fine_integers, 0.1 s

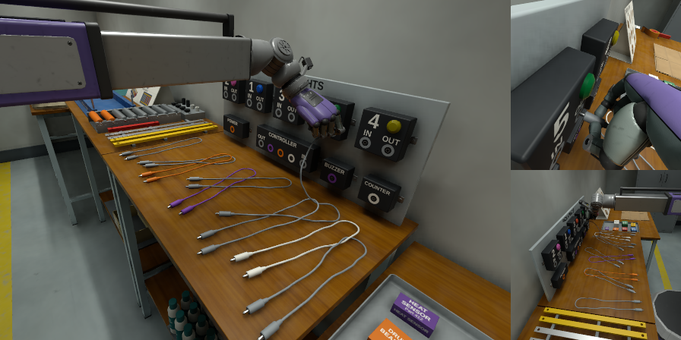R 865 -123 173, 42 -1 -91, -3 -100 0, 0, tips 18 37 104, 19 58 104, 7 32 70, -8 28 63, -17 31 56. Base. Camera 311 -461 390, 61 65 -46, 75 -66 6
86529,-12260,17322,30619,-467,6693,0,1754,3698,10397,1890,5799,10370,700,3247,6951,-776,2840,6327,-1705,3067,5596,0,0,0

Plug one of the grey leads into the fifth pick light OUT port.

87283,-12125,17458,30617,-466,6719,16,2054,5398,9197,2290,4099,9170,698,3267,6927,-809,2851,6128,-1642,3076,5647,-4,1,0
